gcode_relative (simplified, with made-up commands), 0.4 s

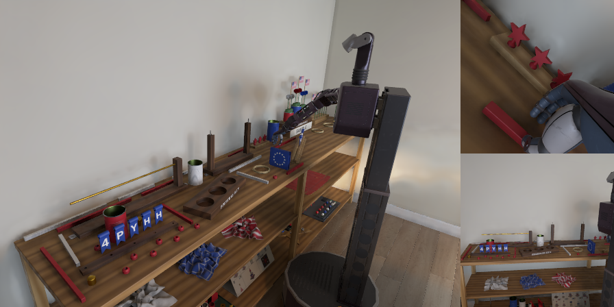R 502 -445 24, 0 0 -100, 98 -21 0, 25, tips 12 22 103, 18 59 105, 3 59 105, -10 60 102, -23 62 92. Base. Camera 26 1446 701, 37 -85 -37, -91 -41 3

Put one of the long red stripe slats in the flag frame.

G91 G1 X-0.3 Y-0.2 Z-2.4 A0.1 B-0.3 C-0.2 S28.4
M100 (thumb) 0.9 -0.7 1.2
